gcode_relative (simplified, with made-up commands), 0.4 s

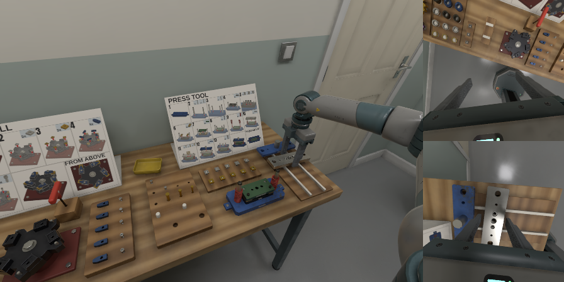R 574 -586 857, 0 0 -100, -100 10 0, 71. L 391 401 1126, 0 0 -100, 41 -91 0, 128. Base. Camera 134 -35 1421, 73 -31 -61, -39 -92 0

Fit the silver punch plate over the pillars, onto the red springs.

T1 G91 G1 X-0.1 Y0.0 Z-1.1
